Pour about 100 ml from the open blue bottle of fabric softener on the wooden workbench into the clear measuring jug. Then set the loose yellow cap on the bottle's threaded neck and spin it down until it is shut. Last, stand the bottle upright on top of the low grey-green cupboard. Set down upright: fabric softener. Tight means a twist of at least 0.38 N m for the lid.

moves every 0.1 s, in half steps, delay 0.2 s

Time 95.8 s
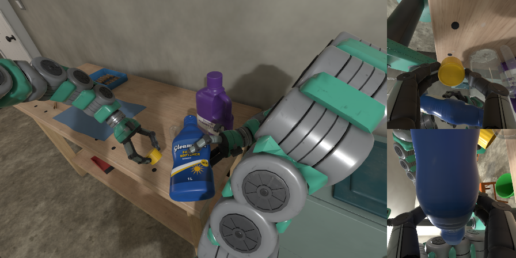C541 R491603337409504459499599511053t500465645i512536647m488534647e567546337 L454622360559574469546500589041t500530645i512472646m488473646e393537332

hold
hold
hold
hold
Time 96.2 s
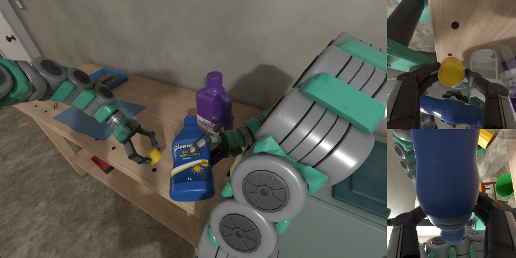C541 R491603337409504459499599511053t500465645i512536647m488534647e567546337 L454622360559574469546500589041t500530645i512472646m488473646e393537332

hold
hold
hold
hold
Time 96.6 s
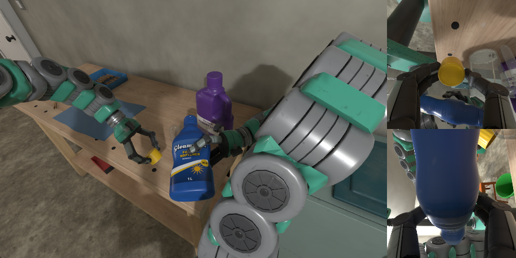C541 R491603337409504459499599511053t500465645i512536647m488534647e567546337 L454622360559574469546500589041t500530645i512472646m488473646e393537332

hold
hold
hold
hold
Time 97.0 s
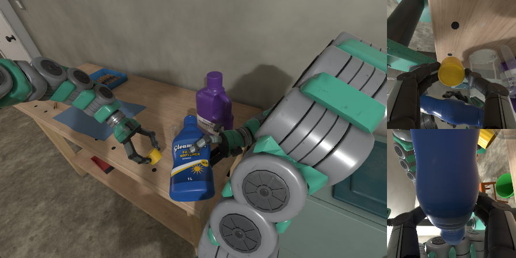C541 R491603337409504459499599511053t500465645i512536647m488534647e567546337 L454622360559574469546500589041t500530645i512472646m488473646e393537332

R500508500513500500500
R501516502526500501500
R500518503531500501500
R499518506530500500500
